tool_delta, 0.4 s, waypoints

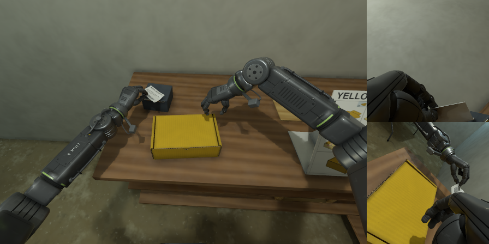R 110 449 415, 3 100 9, -99 2 12, 36, tips 13 15 104, 20 63 105, 5 63 105, -8 34 56, -18 33 50. L -153 459 516, 37 56 74, -25 83 -50, 0, tips 13 -36 103, 19 -43 104, 4 -41 104, -8 -35 47, -18 -35 43. Base. Head 0 50. Camera 1419, 0 77 63, 100 0 0

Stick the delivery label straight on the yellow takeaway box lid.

R500500500500500500499t500500500i500500500m500500500r500500500l501500500 L587503456504490486501t500491496i499504499m500503498r499499500l500501500 B500500500
